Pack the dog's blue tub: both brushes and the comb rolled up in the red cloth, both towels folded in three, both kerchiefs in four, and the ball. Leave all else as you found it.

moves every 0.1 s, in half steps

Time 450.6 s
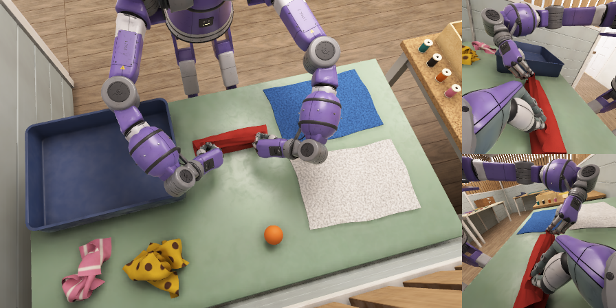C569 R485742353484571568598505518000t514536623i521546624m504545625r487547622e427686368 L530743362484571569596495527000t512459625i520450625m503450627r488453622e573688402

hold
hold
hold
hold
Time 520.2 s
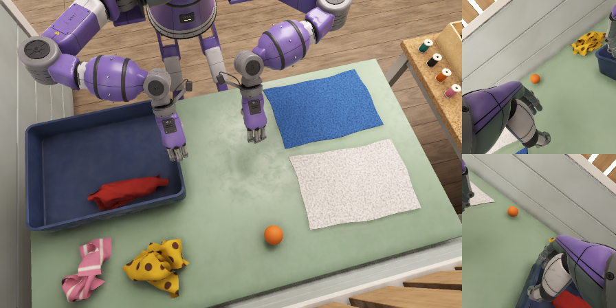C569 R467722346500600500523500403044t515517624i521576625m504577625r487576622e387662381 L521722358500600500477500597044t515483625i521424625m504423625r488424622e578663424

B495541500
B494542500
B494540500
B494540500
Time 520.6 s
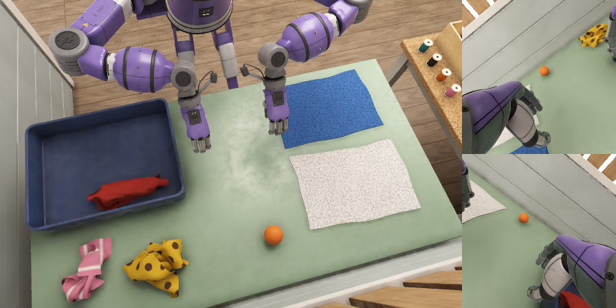C569 R484722352500600500523500403044t515517624i521576625m504577625r487576622e404662387 L538722365500600500477500597044t515483625i521424625m504423625r488424622e595663431

B494540500
B494540500
B495540500
B495539500
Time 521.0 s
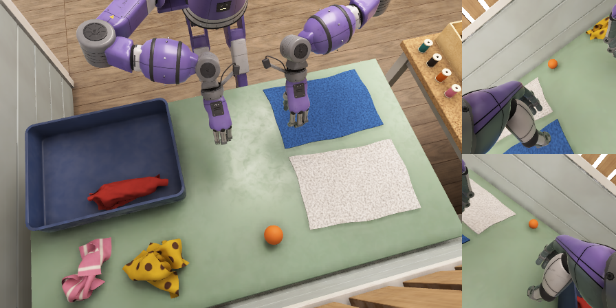C569 R500722359500600500523500403044t515517624i521576625m504577625r487576622e420662394 L554722372500600500477500597044t515483625i521424625m504423625r488424622e612663437

B494538500
B494539500
B495538500
B495536500
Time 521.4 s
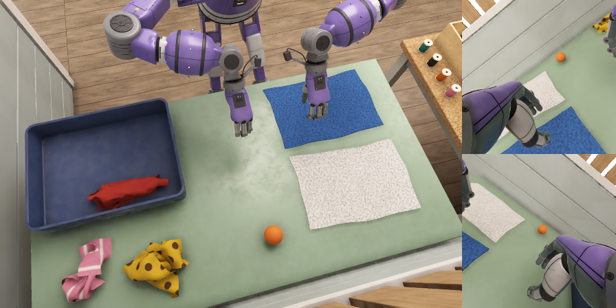C569 R516722365500600500523500403044t515517624i521576625m504577625r487576622e436662400 L570722378500600500477500597044t515483625i521424625m504423625r488424622e627663443

B495535500
B495534500
B495533500
B495532500
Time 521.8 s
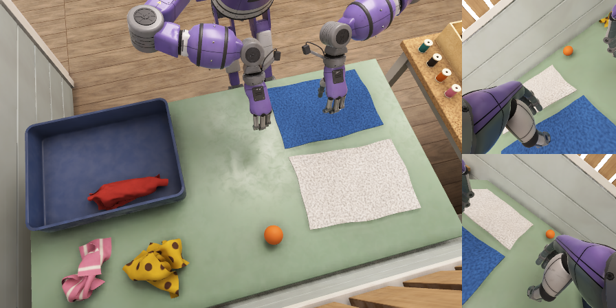C569 R530722371500600500523500403044t515517624i521576625m504577625r487576622e450662406 L584722384500600500477500597044t515483625i521424625m504423625r488424622e642663449

B496531501
B496530500
B496528500
B496527500
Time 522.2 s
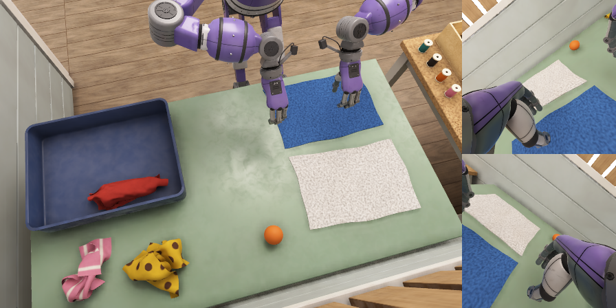C569 R541722375500600500523500403044t515517624i521576625m504577625r487576622e462662411 L595722388500600500477500597044t515483625i521424625m504423625r488424622e654663454

B496525500
B497523500
B497522500
B497521500
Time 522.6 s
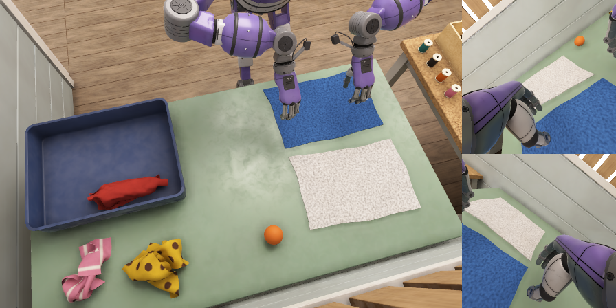C569 R552722380500600500523500403044t515517624i521576625m504577625r487576622e472662415 L606722392500600500477500597044t515483625i521424625m504423625r488424622e664663458

B497519500
B498517500
B498515500
B498513500
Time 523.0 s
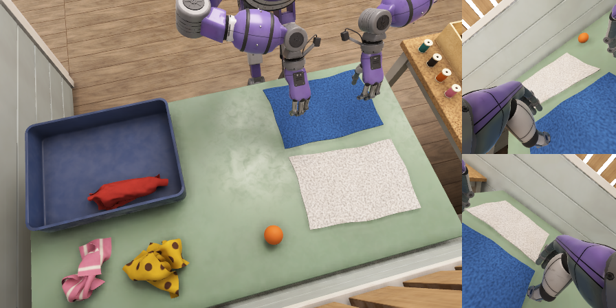C569 R560722383500600500523500403044t515517624i521576625m504577625r487576622e479662417 L613722395500600500477500597044t515483625i521424625m504423625r488424622e671663461

B498512500
B499510500
B499508500
B499505500
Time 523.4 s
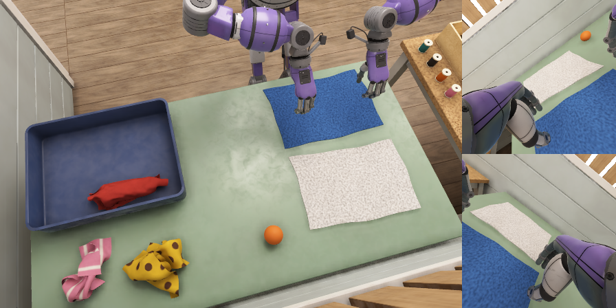C569 R564722384500600500523500403044t515517624i521576625m504577625r487576622e483662419 L618722397500600500477500597044t515483625i521424625m504423625r488424622e675663463

B499504500
hold
hold
hold
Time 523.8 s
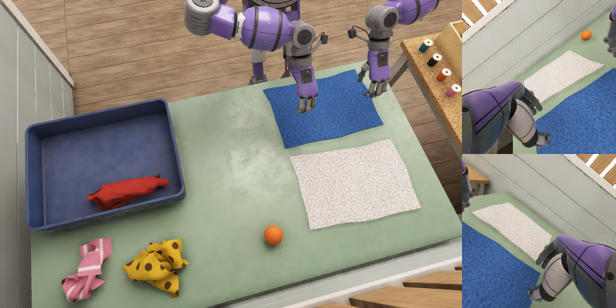C569 R565722385500600500523500403044t515517624i521576625m504577625r487576622e484662420 L619722397500600500477500597044t515483625i521424625m504423625r488424622e676663463

hold
hold
R499502496r500499500 L495502503t500499500m500501500
R489512473500494500500t500505500i500496500m500495500r500495500 L464512515500506500500t500495500i500504500m500505500r500505500
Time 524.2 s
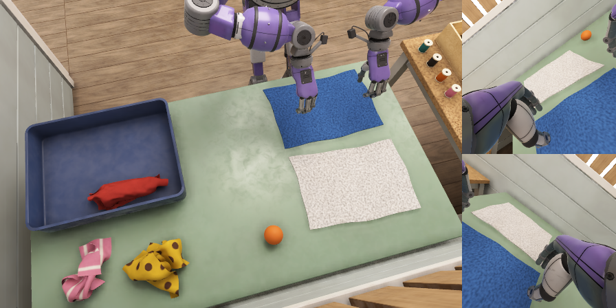C569 R565722384500600500523500403044t515517624i521576625m504577625r487576622e484662420 L618722398500600500477500597044t515483625i521424625m504424625r488424622e676663463

R481522450500488500500 L431522527500514500500t500495500
R476528439500486500500t500505500i500496500m500495500r500496500 L413528532500516500500t500495500i500504500m500505500r500505500
R477530441500484500500i500499500m500499500 L411530533500516500500t500497499i500501500m500501500e461514456
R481530447499484498500t501512497i500494499m500497499 L412532531500516500500t501487497i500507499m500504499e451514453
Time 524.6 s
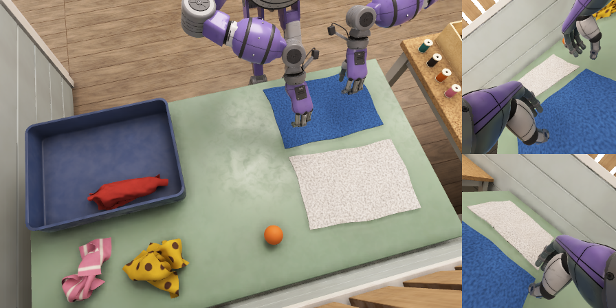C569 R561727374499600500532500405034t515522624i521572625m504571625r487571622e482666421 L604727403500600500486500599034t515477625i521428625m504429625r488429622e669666455

R484530455499486498500t500502500i500499500m500499500 L414530529500514500500t500498500i500501500m500501500e450518454
R488532467500488500500t500510497i500494499m500496499 L414532527501514502500t501491498i500505499m500504499e444524456
R493532483500488500500t499495501i500501501m500500501 L417532520501512502500t499506502i500498501m500499501e440526458
R496530493499490498500 L424530515500510500500e438526462
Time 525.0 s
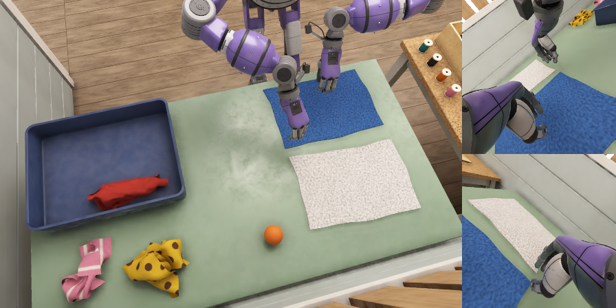C569 R558734365499600500543501410022t516530623i521567625m504568625r487571622e482668421 L583735410500600500498500600022t516470623i521433625m504432625r488430622e656671445

R497528499499492498500 L427528513500510500500t499507501e439524467
R500524500500494500500 L430526511500508500500m500499500e439520471
R500526500500492500500 L429526509500508500500e439520474
R500526500500492500500 L432526507500508500500
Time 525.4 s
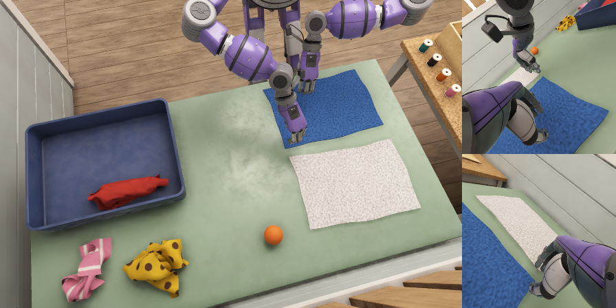C569 R557740365500600500548500412030t515524624i521570626m504569626r487571622e482671421 L567740412500600500505500600031t515476624i521430626m504430626r488430622e642676438

R498528501500492500500 L431528508500508500500
R498528501500494500500 L431528508498508501500
R498530501500494500500 L434530506498506501500e440524490
R501536502500494500500 L443536505500506500500e447522493
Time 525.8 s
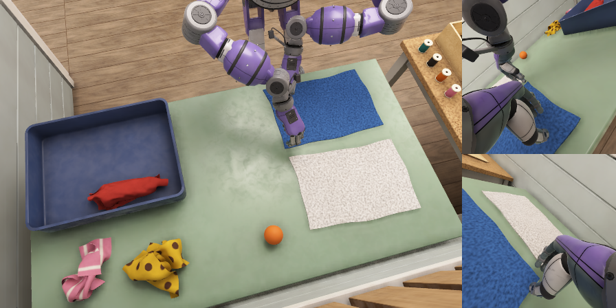C569 R557747365500600500553501415030t515524624i521570626m504570626r487571622e482674421 L552747414500600500510500600032t515477624i521430626m504430626r488430622e629682435

R501540502499496498500e506514498 L457538505e462538501
R501534502 L478532503e484544508
R500524500 L493524500e498534508
R500520500 L500522500
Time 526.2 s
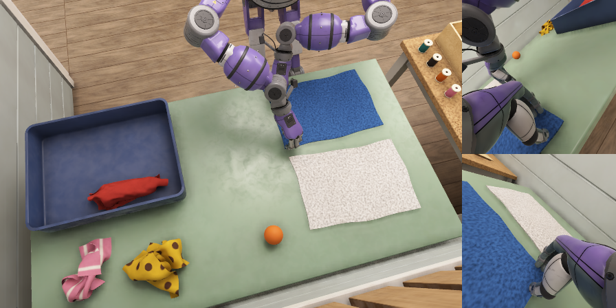C569 R557754366500600500554500416031t515524624i521570626m504570626r487571622e483677420 L546754415501600500512500599032t515477624i521430626m504430626r488430622e623689436

R500520500 L500520500
R500512500 L500512500
Rm500501500
R498508501501500502500 L501506502501502502500
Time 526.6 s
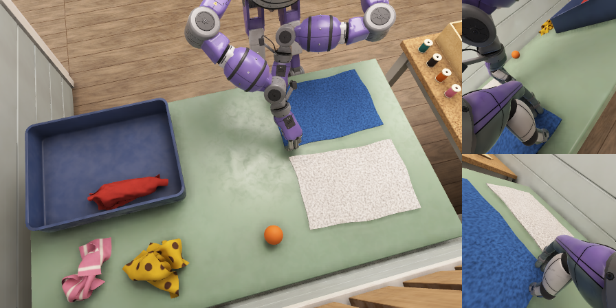C569 R557756366501600500554499416030t515524624i521569625m504569625r487571622e484678420 L546756415500600499512500599031t514477624i521431625m504430625r488430622e623691437

Lt501499500
hold
Ri501501500 L500506500
Rt500502500i501497500m500498500r500497500 Lt501498500i500503500m500502500r500503500
Rt500504500i500495500m500496500r500495500 L501506497t500495500i500505500m500505500r500505500
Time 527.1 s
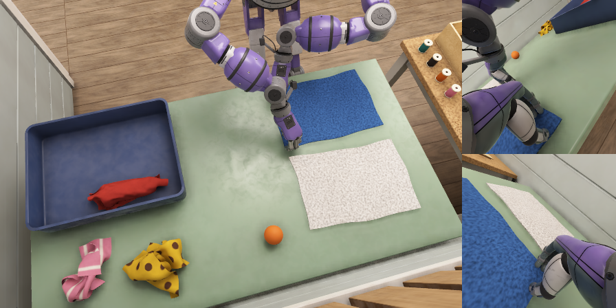C569 R557756366500600500554499416030t515524624i521569625m504569625r487570622e484678420 L546756414500600499512501599031t515476624i521431626m504431625r488430622e624691437

R498506504m500496500r500495500 Li500505500r500505500
R496506505t500504500i500495500m500496500r500495500 L501506497t500496500i500506500m500505500r500505500
Rt500505500i500495500m500496500r500495500 L501506497t500496500i500506499m500505500r500505500
R495506503i500494500m500496500r500495500 L501506497t500496500i500507499m500505500r500505500
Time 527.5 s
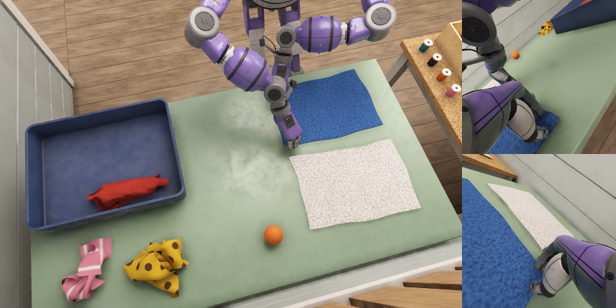C569 R557756366500600500554500416022t515527624i521564626m504564625r487563622e483678421 L546756413500600499512501599021t515472624i521436626m504436625r488437622e624691437

R496508505t500505500i500494500m500496500r500495500 L501506497t500496500i500506500m500505500r500505500
R496508505t500506500i500494500m500496501r500495500 L499506498t500496500i500505500m500505500r500505500
R494508506t500506500i500493500m500496501r500495500 L499506498t500495500i500506500m500505500r500505500
Rt501507500i500493500m500495500r500495500 L499508498t500495500i500507499m500505500r500505500
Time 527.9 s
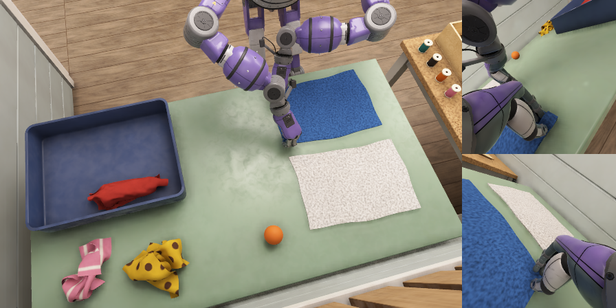C569 R557756367500600500554499416013t514531625i521558626m504559626r487557622e482678421 L546756413500600499512501599012t514468624i521441626m504441625r488443622e624691437

R495508503t501507499i500492499m500494499r500495500 L501508497t501495500i500507499m500505500r500505500
R495508503t500508499i500491498m500494499r500494500 Lt501494500i500507499m500505500r500505500
R496508505t500504499m500495500r500494500 L500508500t501494500i500507499m500505500r500505500
R496508505m500495500r500495500 L499508498t500493499m500506499r500505500
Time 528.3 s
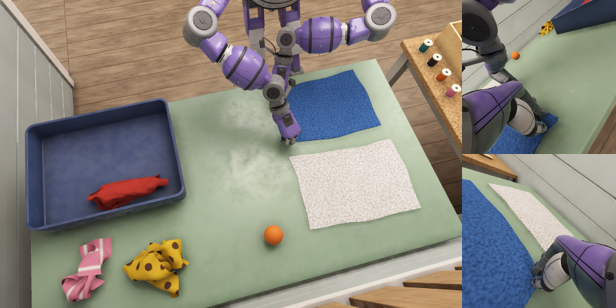C569 R556756368500600500554500416003t514534625i522552626m504553625r487550622e482678421 L546756412500600499512501599004t515465626i521446626m504446626r487450622e624691437

R495508503i499497499m500495500 L501508497t501490497i500507498m500504499e501514504
R495508503t501504499i499497499m500499500 Lt502477492i499513495m501507497
Rt502516496i499491497m500497498 Lt504466485i498519492m501510495
Rt504527490i498484493m500494496 Lt504464483i497520490
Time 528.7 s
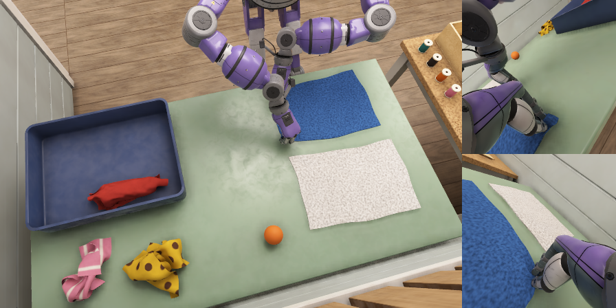C569 R556756368500600500554500416002t514534625i521551626m504551626r487547622e481678422 L546756411500600500513500599002t515464625i522448626m504447626r488453622e624692437

Rt505534484i497479490m501491495
Rt505534484m501491495
Li496520491m502510495
hold
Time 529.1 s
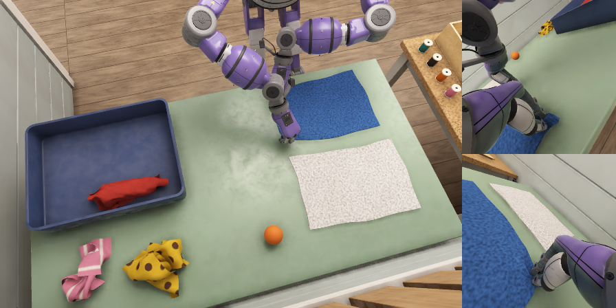C569 R556756368500600500554500416000t514537624i523550626m505549625r487547622e481678422 L546756411500600500513500599001t516463625i523448626m504447626r488453622e624692437

hold
hold
R502498499499500503500 L504498502501498502500
R506488501499500506500 L507488503501498504500
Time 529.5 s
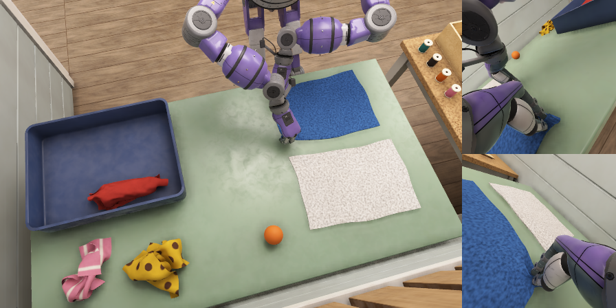C569 R556755368499600500554500416000t514537624i522550626m504549625r487547622e482678422 L546755412499600500512500599001t516464625i523448626m505448626r488453622e624692437

R508480502497500507500 L508480502499500506500
R509474503499500506500 L508476502499502506500
R509476503499500506500 L508476502499500506500
R508476502499500506500 L508476502499500506500
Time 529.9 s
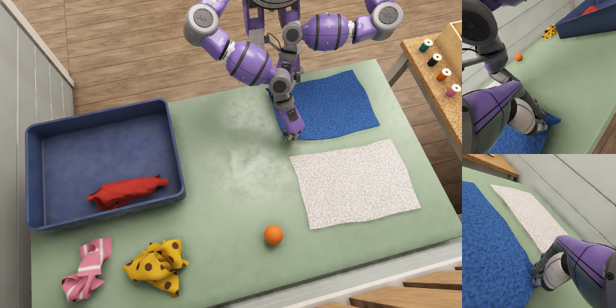C569 R558750369494600498554502416000t513537624i522550626m504549625r487547622e483676421 L548750412494600499512502599001t516464625i523448626m505448626r488453622e628691437

R508478502499500506500 L508478502499500506500
R508478502499500506500 L508480502499500506500
R506486501 L506486501
hold
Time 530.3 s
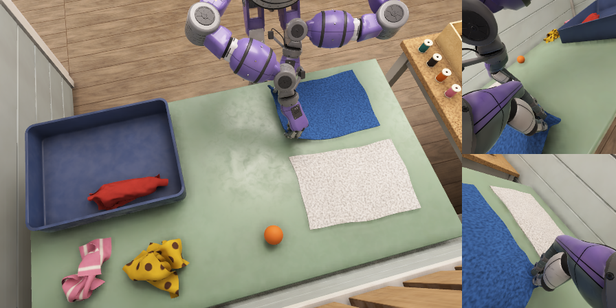C569 R559746369492600498554503416000t513538624i522550626m504549625r487547622e484673420 L549746412491600498512503599001t516464625i523448626m505448626r488453622e632689438

R500500500
hold
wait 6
R503498501499500503500 L501498502
R514486503498500508500e518484490 L512486504497500507500e522490504
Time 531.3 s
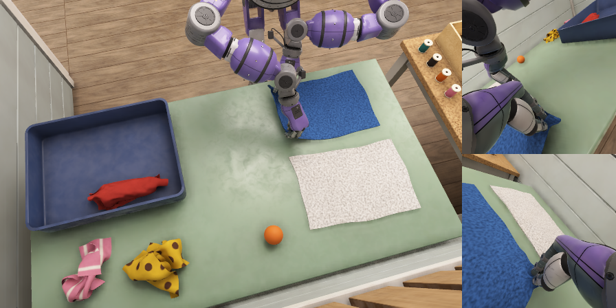C569 R559746369490599498554504416000t513538624i523550626m504549625r487547622e484673419 L549746412491600498512503599001t516463625i523448626m505448626r488453622e632689438

R525472505496500512500e532476483 L524472508497500514500
R533468506496500515500 L533468509497500517500
R537472509497500517500 L536470510497500517500
R540474509496500519500 L537474509496500519500
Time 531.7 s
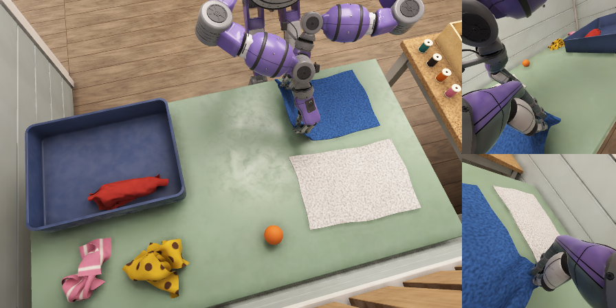C569 R566739370479598495553507416000t513538624i522550626m504549625r487547622e492669416 L556739414479598495511508599001t516463625i523448626m505448626r488453622e643688441

R543478510496500519500 L541480511496500519500e570500535
R546482510495500521500 L544484511496500519500e570500539
R546486510495500521500 L546486510496500519500e567504546
R547490512496500519500 L546490510495500521500e570508554
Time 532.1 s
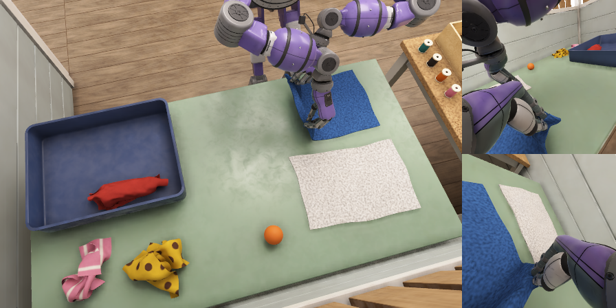C569 R574736372466594492552512416000t513538624i522550626m504549625r487547622e507665412 L564736416466594492510512599001t516463625i523447626m505448626r488453622e659688450

R546492510495500521500 L546494510495500521500
R546500510495498521500 L546502510495500521500
R547506512496498522500 L546506510496500522500
R547514512496500522500e584506503 L546514510496500522500
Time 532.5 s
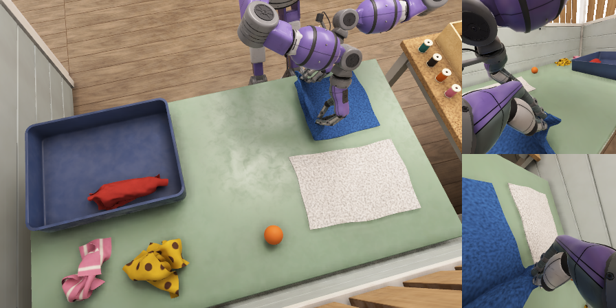C569 R585736375450586488550518415000t513538624i522550626m504549625r487547622e523665410 L575735418450586488507517598000t516463625i524447626m505448626r488453622e673691464

R543520510495500521500e585508508 L543518510495500521500
R540524509495500521500 L541522511495500521500
R541526511495500521500 L541526511496500522500
R538528510495500521500 L540530509496500522500
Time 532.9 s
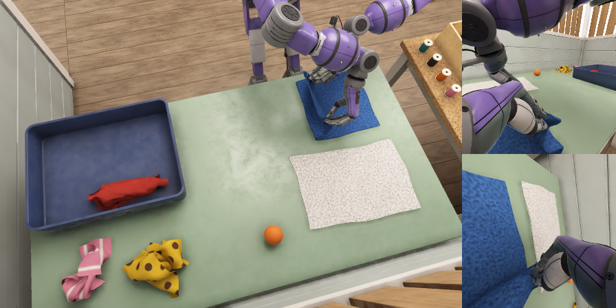C569 R593740377437576486546522414000t513538624i522550626m504549625r487547622e541668413 L583740420437576486504522597000t517462625i524447626m505448626r488453622e681695480

R537530509495500521500 L537532509495500521500
R534534508495498521500e562552528 L533534506495500521500
R532534508495498518500e553558529 L529534507495500518500
R518522505495500511500 L518522505498500511500
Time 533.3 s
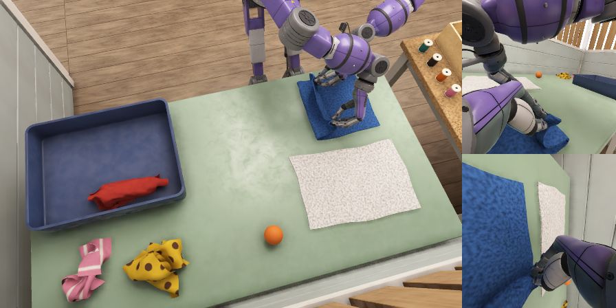C569 R600747378427566483543526414000t513538624i522550626m504550625r487547622e555678419 L590747422427566484501525597000t516462625i524447626m505448626r488453622e684701494

R506506501498500504500 L507508503
L500500500
hold
hold
hold
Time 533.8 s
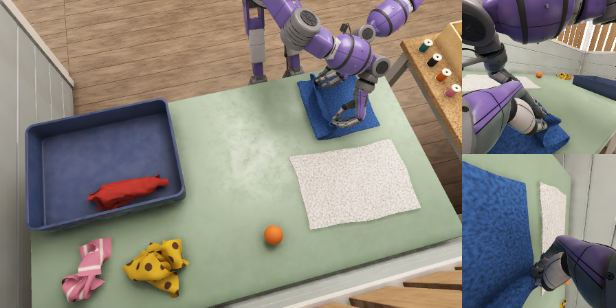C569 R600747378426565483543526413000t513538624i522550626m504550625r487547622e557679420 L590747422426566483501525597000t516462625i524447626m505448626r488453622e684702496

hold
R508500502498500501500 L507500503498500501500
R517502503498500504500e519514514 L515500504498500504500
R522502504499500506500e525520519 L522500507499500506500
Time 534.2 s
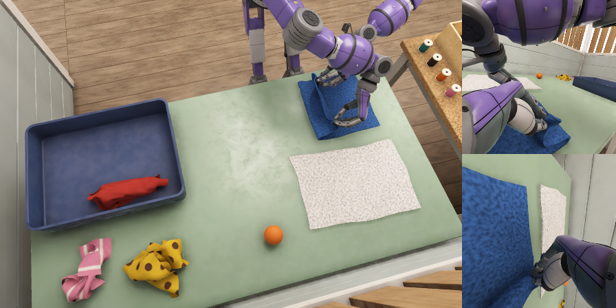C569 R602747379425564483542526413000t513538624i522550626m504550625r487547622e559680421 L592747423425564483500526596000t517462625i524447626m505448626r488453622e684703498

R519500504e523518516 L522500507499500506500
R519500504499500506500e523516520 L521502505
R518502502e525516519 L518502505499500503500
R513502501 L512500504499500503500
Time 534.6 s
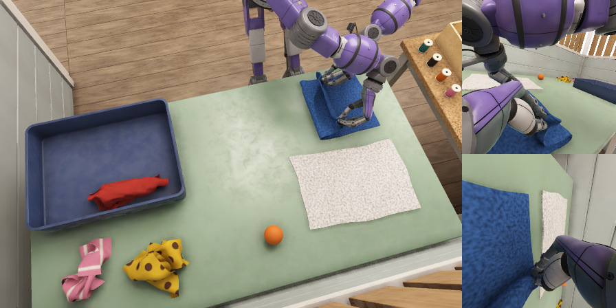C569 R606747379423562483541527413000t513538624i522550625m504550625r487547622e564684425 L596747424424562483500527596000t516462625i524447626m505448626r488453622e685702503

R504500502498498501500
Rt505529486
R499500498500500500500
hold
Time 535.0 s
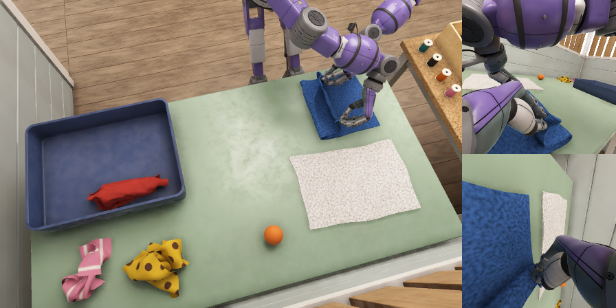C569 R606747379423561482542527413000t514542623i522546624m504551625r487547622e565684425 L596747424423562482500527596000t516462625i524447626m505448626r488453622e685702504

hold
R487490499502500496500e474498484 L487490495501500497500
R472482497503500493500e450498469 L472480490501500494500
R464478493502500492500e440500465 L466478489502500492500
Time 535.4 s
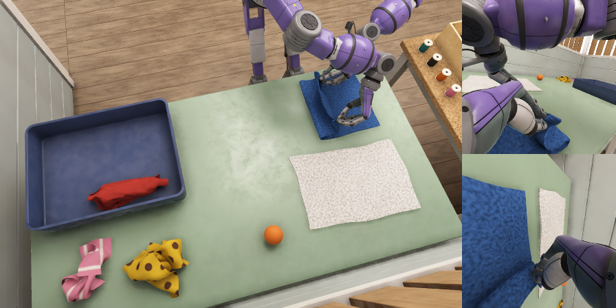C569 R603745379425564482543526414000t514542623i522546624m504551625r487547622e559684422 L592745423425564483500526597000t516462625i524447626m505448626r488453622e685701500

R465480495502500492500e444502470 L469480490502500489500e499480448
R467480494502500492500e446492474 L469482490502500489500e496482447
R466482492502500492500e451484478 L467482491502500492500e491488451
R466484492503502493500 L464484493503500493500
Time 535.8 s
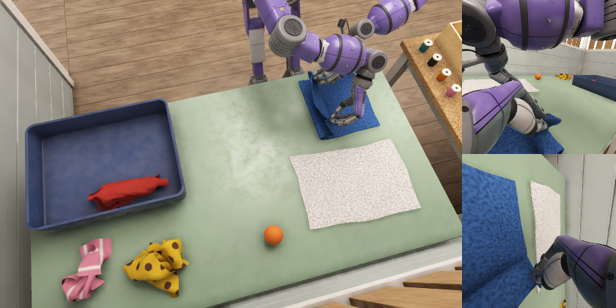C569 R596741377430569483545524414000t514542623i522546624m504551625r487547622e547683416 L586741421430569483502525597000t516462625i524447626m505448626r488453622e684698489

R464484493503502493500 L464484493502500492500
R466484492503500493500 L466486492502500492500
R464488490503500493500 L464486490503500493500
R463492491503500493500 L463492491503500493500
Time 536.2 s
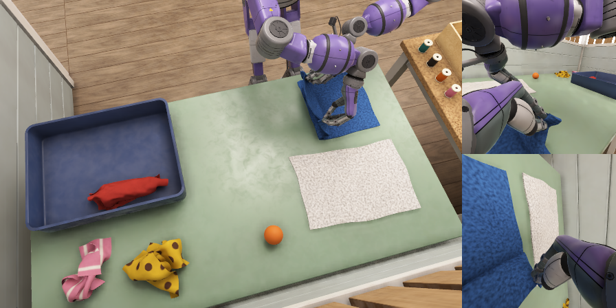C569 R588738376434573484546523414000t514542623i522546624m504551625r487547622e537681413 L578738419434573485503523597000t516462625i524447626m505448626r488453622e680697480

R463494491501500494500 L463496491500500493500
R462498490501500494500 L463498491501500494500e474504457
R463502491502502496500 L464500490e472504459
R463504491502502496500 L463502491501500497500
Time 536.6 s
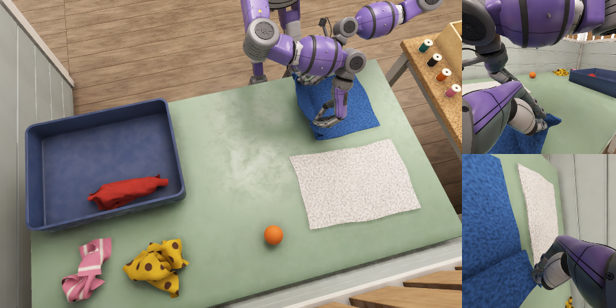C569 R580738374436576485546522414000t514542623i522546624m504551625r487547622e527680411 L570738417436575485504522597000t516462625i524447626m505448626r488453622e674699471

R466506492 L466504492499500496500
R479504495 L479502495
Re493494500
L500500500
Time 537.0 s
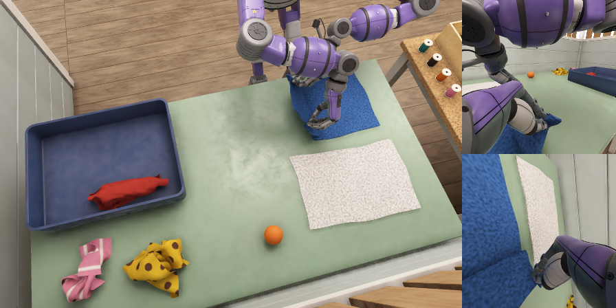C569 R576738373437576486547522414000t514542623i522546624m504551625r487547622e522680411 L566738416437577485504522597000t516462625i524447626m505448626r488453622e670700466

hold
hold
L500500500
R503500501 L503500501
R514500503499500503500 L515502504501500504500
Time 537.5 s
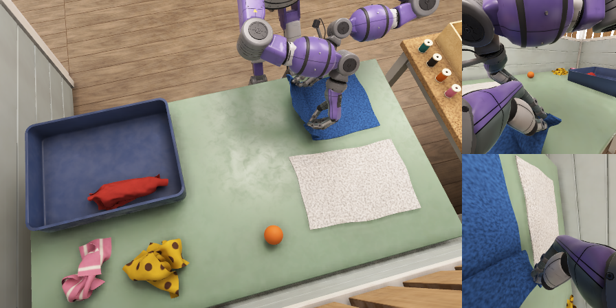C569 R576739373437576486546522414000t514542623i522546624m504551625r487547622e522680411 L566739416437576485504522597000t516462625i524447626m505448626r488453622e670700466

R526502506497500507500 L526504506498500508500
R533506509497500509500 L532504508497500509500
R533506509498500511500 L532506508497500509500
R531508506498500511500 L532508508498500511500
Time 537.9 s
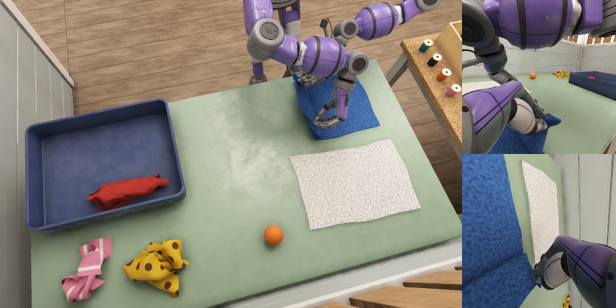C569 R582739374432572485545524414000t514542623i522546624m504551625r487547622e531681412 L572739418433572484503524597000t516462625i524447626m505448626r488453622e675701475

R531512506497498509500 L532512508498500511500
R529514507497498509500 L531514506498500511500
R527516508498500511500 L528516505498500511500
R526520506498500511500 L526520506498500511500
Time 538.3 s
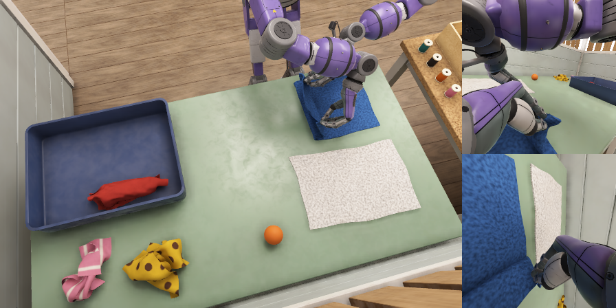C569 R588742376427567483544525414000t514542623i522546624m504551625r487547622e542683414 L578741419427567483501525597000t516462625i524447626m505448626r488453622e679704485

R526522506497500509500 L526522506496500512500
R525522505495500511500 L523522506496500512500
R523522506497500509500e539526522 L522522504497500509500
R512514504499498506500 L514514503499500506500
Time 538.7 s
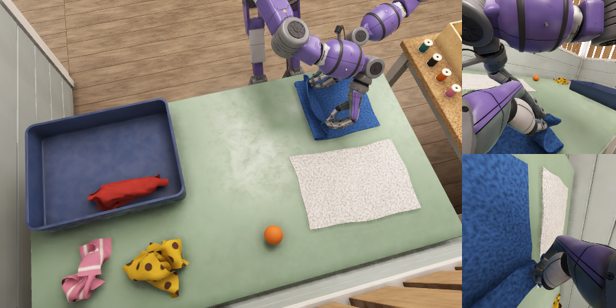C569 R594747377422560482541527413000t514542623i522546624m504551625r487547622e551687419 L584746420422559482499528596000t516462625i524447626m505448626r488453622e680708494

hold
hold
R500500500
hold
Rt505527487i497485492
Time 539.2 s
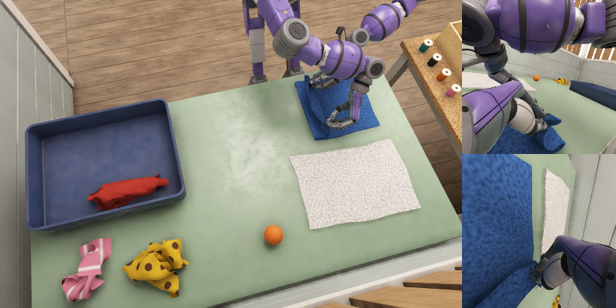C569 R594747377421559481541527413000t514542623i522546624m504551625r487547622e552688419 L584747420421559482498528596000t516462625i524447626m505448626r488453622e680709496

R504498499t504517492i498493496m500497497r500506501 L504500502t501478490i496512494m499503497r499494501
R509498499t502497499i500510501m500510500r499514501e509510506 L506498506t499499497i498495499m499491499r499486501
R512498499t501482501i501524502m500517500r500522500e513516508 L509498506t499514500i499483500m499483500r499479500
R512498499t501478502i500521501m500517500r500516499e510510508 L509498506t500517500i500483499m500484500r500485500
